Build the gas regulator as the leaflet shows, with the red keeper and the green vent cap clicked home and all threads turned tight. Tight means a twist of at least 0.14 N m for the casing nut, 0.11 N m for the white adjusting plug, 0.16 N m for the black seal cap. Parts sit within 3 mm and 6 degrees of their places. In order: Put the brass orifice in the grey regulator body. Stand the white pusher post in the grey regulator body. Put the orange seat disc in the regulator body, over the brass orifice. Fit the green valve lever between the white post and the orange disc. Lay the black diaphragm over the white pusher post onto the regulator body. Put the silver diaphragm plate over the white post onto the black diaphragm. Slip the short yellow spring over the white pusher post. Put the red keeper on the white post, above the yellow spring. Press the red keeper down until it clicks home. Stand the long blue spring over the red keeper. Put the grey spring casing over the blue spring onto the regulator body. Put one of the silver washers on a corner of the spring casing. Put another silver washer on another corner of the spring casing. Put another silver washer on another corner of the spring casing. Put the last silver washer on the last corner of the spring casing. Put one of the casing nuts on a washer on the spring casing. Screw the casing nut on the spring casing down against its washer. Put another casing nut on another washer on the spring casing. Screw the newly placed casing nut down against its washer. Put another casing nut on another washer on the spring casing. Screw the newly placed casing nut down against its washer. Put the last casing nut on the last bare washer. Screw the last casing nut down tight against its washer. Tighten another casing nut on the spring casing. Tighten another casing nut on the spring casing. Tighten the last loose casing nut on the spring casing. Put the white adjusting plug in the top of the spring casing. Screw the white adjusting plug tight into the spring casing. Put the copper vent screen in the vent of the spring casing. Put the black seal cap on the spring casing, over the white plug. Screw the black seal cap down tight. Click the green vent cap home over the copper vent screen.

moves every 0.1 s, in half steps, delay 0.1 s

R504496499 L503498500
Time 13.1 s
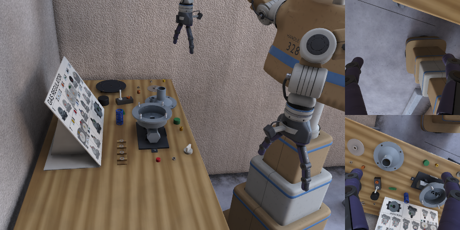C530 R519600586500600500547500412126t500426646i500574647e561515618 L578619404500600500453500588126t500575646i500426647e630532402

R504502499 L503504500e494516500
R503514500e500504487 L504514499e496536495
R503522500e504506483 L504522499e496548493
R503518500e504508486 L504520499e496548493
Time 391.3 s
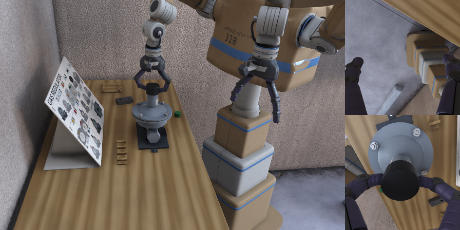C530 R489627521500600501401500516044t500466632i500527629e493530570 L564597441500600500437500577126t500575646i500426647e618517447

R500496503
hold
hold
hold
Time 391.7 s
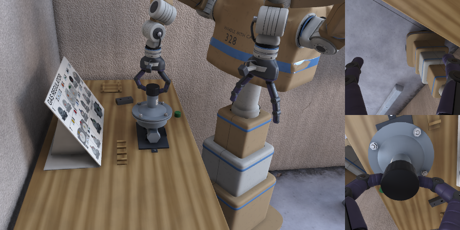C530 R489628521500600501401500516044t500466632i500527629e493531570 L564597441500600500436500577126t500575646i500426647e618517447

hold
hold
R501496504500544500500
R501498504500590500500
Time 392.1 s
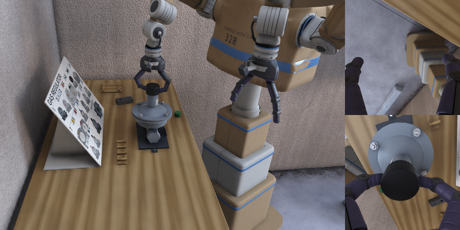C530 R489627521500600501401500516044t500466632i500527629e493530570 L564597441500600500436500577126t500575646i500426647e618517447

R503498503498606501500
R501498504500608503500
R501498504500608500500
R501498502500608500500
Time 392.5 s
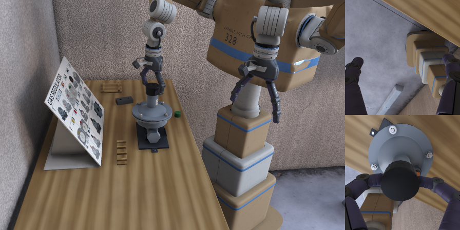C530 R489627521500600501445499584044t500466632i500527629e491534571 L564597441500600500437500577126t500575646i500426647e618517447

R500498503498606501500
R503498503500610503500e496518495
R500500503500610500500e502506493
R501500502500608500500e503502495
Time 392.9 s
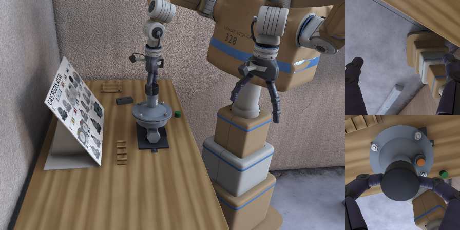C530 R489627521499600501523499597044t500466632i500527629e488539572 L564597441500600500437500577126t500575646i500426647e618517447

R501498502498608501500e503502495
R501500502498608501500e503500495
R501500502498608501500
R501500502500608500500e502504496
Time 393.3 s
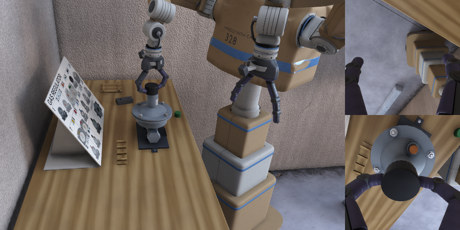C530 R489627521500600501581500559044t500467632i500528629e489538572 L564597441500600500436500577126t500575646i500426647e618517447

R500500503500606500500e505500493
R501500502498608501500e503500495
R501500502498610501500e503500495
R500500503500608500500
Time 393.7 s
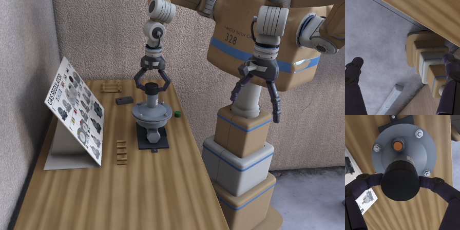C530 R489627521499600500596501471044t500467632i500528629e489538571 L564597441500600500437500577126t500575646i500426647e618517447

R501500504500606500500e502506496
R501500504500610500500e503502495
R503500503498608501500e505496496
R503500503498608501500
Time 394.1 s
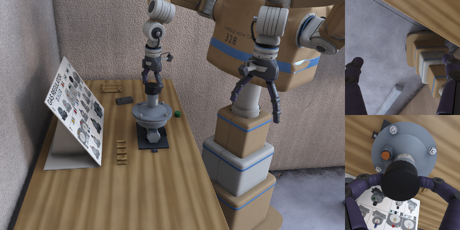C530 R489627521500600501554501416044t500467632i500527629e489539571 L564597441500600500436500577126t500575646i500426647e618517447

R501500504500608500500e500506497
R500500503500608500500e502504496
R501500504498608501500e502502496
R501500504498602501500
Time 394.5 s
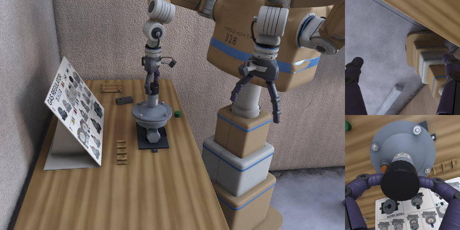C530 R489627520500600501467501406044t500467632i500527629e489539571 L564597441500600500436500577126t500575646i500426647e618517447

R501500504500564500500
hold
hold
hold
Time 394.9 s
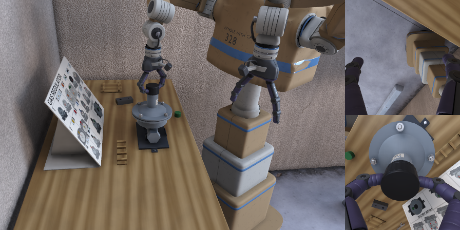C530 R489627520500600501434500425044t500467632i500527629e488540571 L564597441500600500437500577126t500575646i500426647e618517447

R501500504500498500500t500506499i500492498
R501500504499488498500t500499500i500499500
R504496505499448498500t500498503i500502500e504490499
R505494503500408500500t500496506i500504502
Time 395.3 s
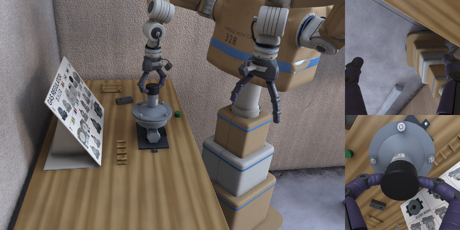C530 R489627520500600500440500420046t500465632i500528629e488540572 L564597441500600500437500577126t500575646i500426647e618517447

R505492503500390500500t500495508i500508510e515476493
R504492502500386500500t500498504i500510511e516474494
R504494502500388500500t500499500i500506507e515478493
R503496503500388500500t500501499
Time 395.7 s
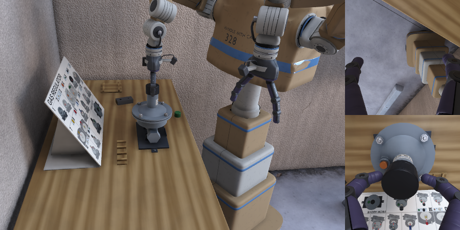C530 R490627520500600500517500402061t500461639i500538639e490535571 L564597441500600500436500577126t500575646i500426647e618517447

R500498503499388498500t500500499i500499500
R500498503500386500500
R501496502500384500500
R503496503500384500500e503502495
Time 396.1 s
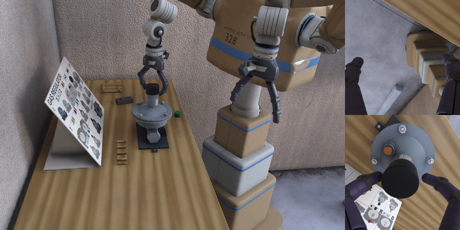C530 R490626520500600500585500448060t500461638i500538639e493531571 L564597441500600500437500577126t500575646i500426647e618517447

R501498504500388500500e496510498
R501500504500390500500
R500498503500388500500e502502496
R501496502500386500500e500506497
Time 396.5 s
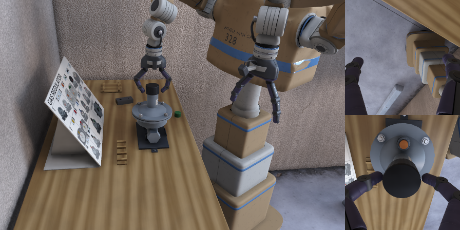C530 R490626520500600500596500528060t500461638i500538639e493530571 L564597441500600500436500577126t500575646i500426647e618517447

R501498504500384500500e500506497
R501498504500386500500e500504497
R500496503500386500500
R501498502500386500500e502502496
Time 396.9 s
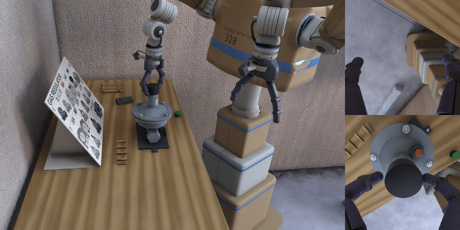C530 R490626520500600500542499591060t500461638i500538639e493531571 L564597441500600500436500577126t500575646i500426647e618517447

R503498503500386500500e497508497
R501498504500390500500e497506500
R500498503499386498500
R500498503499388498500e502502496
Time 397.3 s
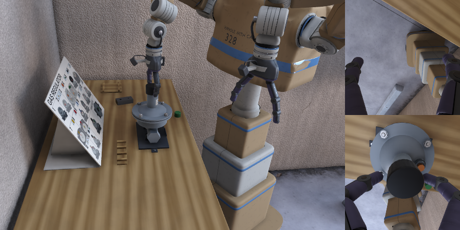C530 R490626520500600501469499595060t500461638i500538639e493531571 L564597441500600500437500577126t500575646i500426647e618517447

R503496503500388500500e497506500
R503498503500388500500
R501498504500386500500
R500498503500394500500
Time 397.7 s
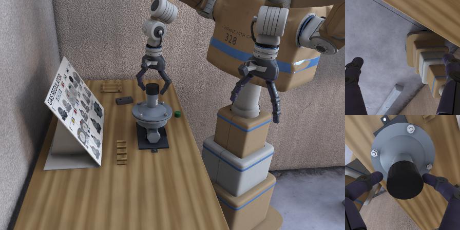C530 R490626520500600501405500530060t500461638i500538639e493530570 L564597441500600500436500577126t500575646i500426647e618517447

R500496503500436500500
R501496502500478500500
R501498504
hold
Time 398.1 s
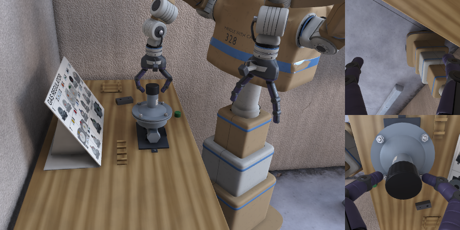C530 R490626520500600501400500490060t500461638i500538639e496527570 L564597441500600500436500577126t500575646i500426647e618517447

hold
Rt500502498i500494492
Rt500512492i500488492
Ri500490493
Rt500507496i500501500
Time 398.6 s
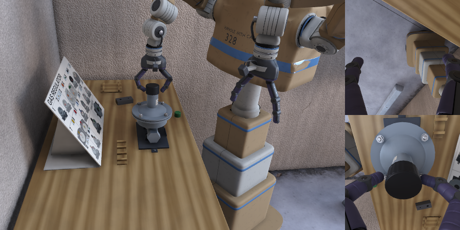C530 R490626521500600501400500491050t500466635i500532633e496527570 L564597441500600500437500577126t500575646i500426647e618517447

Rt500499504i500495499
Rt500502504i500487497
R501498502499506498500t500506502i500481494
R501498502498542501500t500509498i500485495
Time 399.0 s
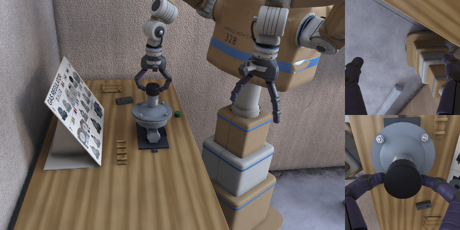C530 R490626521500600501400500491047t500467636i500531633e496527570 L564597441500600500437500577126t500575646i500426647e618517447

R503496503498582501500t500512493i500483492
R501498504500602500500t500515487
R500498503500604500500t500514488
R503498503500606500500t500512491
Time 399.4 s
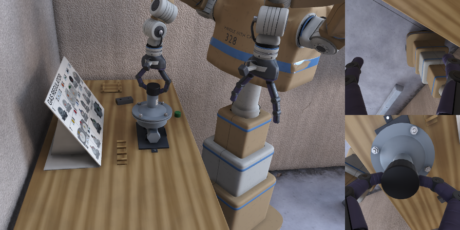C530 R490626520500600500408500540045t500467634i500528631e493530571 L564597441500600500437500577126t500575646i500426647e618517447

R503498503500606500500t500511495
R501498504500606500500
R500498503500606500500
R500498503500602500500
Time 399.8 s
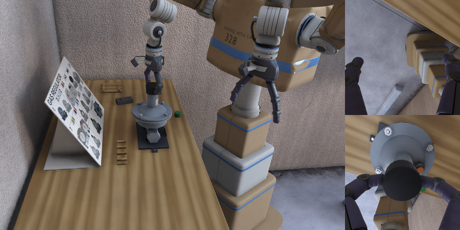C530 R490627520500600500464500593045t500468630i500529631e490535571 L564597441500600500436500577126t500575646i500426647e618517447

R501498504500604500500
R503498503500604500500e499510496
R503498503501604502500
R503496503501606502500e503502495
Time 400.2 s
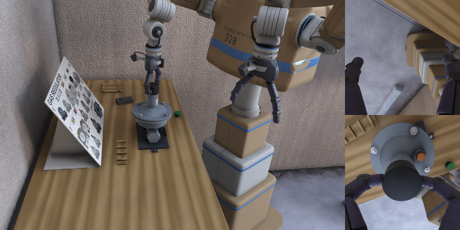C530 R490627520501600500539500592045t500467630i500529631e488538572 L564597441500600500437500577126t500575646i500426647e618517447

R503498503500604500500e506494495
R501498502500604500500
R500498503500602500500e502502496
R501498504500604500500
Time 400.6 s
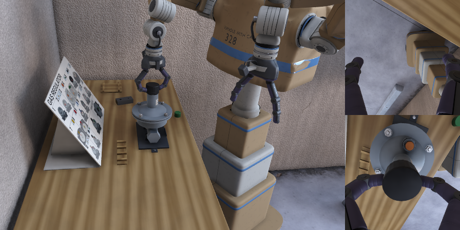C530 R490627520500600501593500537045t500467630i500529631e489538571 L564597441500600500436500577126t500575646i500426647e618517447

R501496504498604501500e503498497
R501498504500604500500
R501498504500604500500t500511497i500482492e503500495
R501498504500604500500
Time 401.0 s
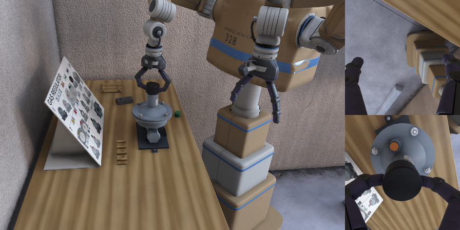C530 R490627520500600500592500461045t500467630i500529631e488539572 L564597441500600500436500577126t500575646i500426647e618517447

R503496503500604500500e503500495
R501498502500604500500e505498496
R500498503500602500500e503498497
R501498504500606500500
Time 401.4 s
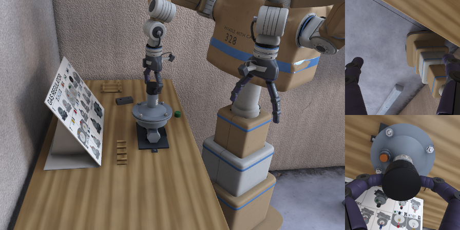C530 R490627520500600501538500408045t500467631i500528630e489538571 L564597441500600500436500577126t500575646i500426647e618517447

R501496504498604501500e500502497
R501498504500604500500
R503498503500596500500e499508498
R501498502500560500500
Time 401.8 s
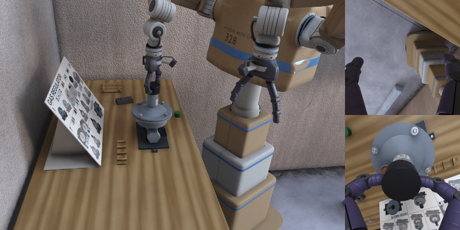C530 R490627520500600500461500408045t500467631i500528630e488539572 L564597441500600500437500577126t500575646i500426647e618517447

R500496503500522500500
hold
hold
R503498503498496501500t500509498i500487495
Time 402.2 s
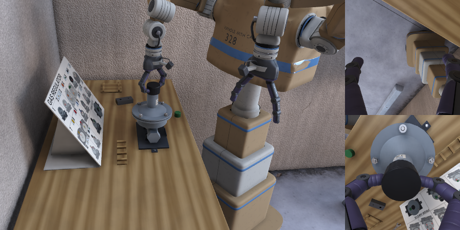C530 R490627520501600501438501421045t500467631i500528630e488539572 L564597441500600500436500577126t500575646i500426647e618517447

R503498503498488501500t500503500i500495499
R501498502500450500500t500499501i500501500
R501498502500410500500t500497504i500503500e512482492
R501496502500390500500t500496506i500505502
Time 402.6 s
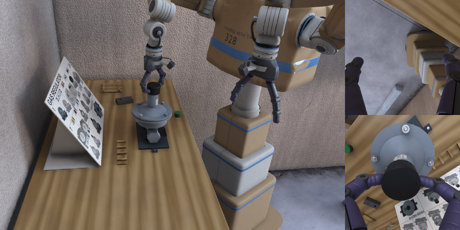C530 R490627520500600500452500412047t500466632i500529631e488539572 L564597441500600500436500577126t500575646i500426647e618517447

R501496504500390500500t500495508i500510509
R501496504500388500500t500498504i500507508
R501498504500388500500t500500501e516478494
R501498504500388500500t500501499
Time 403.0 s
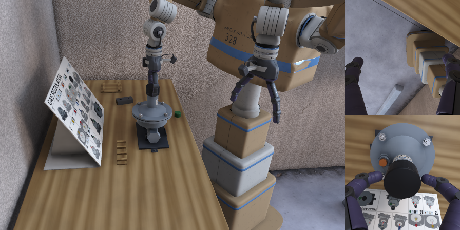C530 R490627520500600500532500405062t500460640i500539638e491534571 L564597441500600500437500577126t500575646i500426647e618517447

R501496502500390500500i500499500e510490494
R501496502500388500500t500500499
R500498503500386500500e502502496
R501498504500388500500e497508497
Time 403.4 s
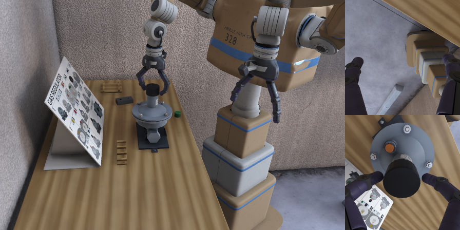C530 R490626520500600500592500461060t500462639i500539639e493530570 L564597441500600500436500577126t500575646i500426647e618517447

R501498504500388500500e499506498
R501498504500388500500e502504496
R503498503500386500500e502504496
R501496502500388500500
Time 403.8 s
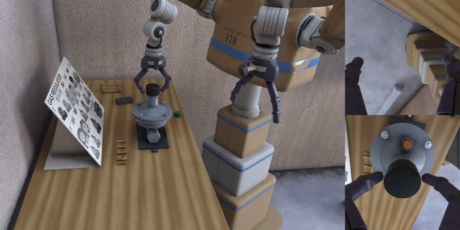C530 R490627520500600500590500543060t500462638i500538639e493531571 L564597441500600500436500577126t500575646i500426647e618517447

R500496503500390500500e502502496
R501498504500390500500e497506497
R501500504500388500500e500504497
R500498503500386500500e500504497
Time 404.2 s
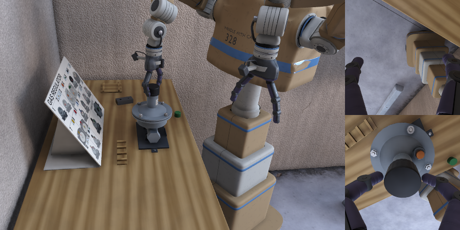C530 R490626520500600500529500596060t500462638i500538639e493531571 L564597441500600500437500577126t500575646i500426647e618517447

R501498502500388500500e499506498
R503498503500388500500
R501498504500390500500e500502497
R501496504499388498500e497504500
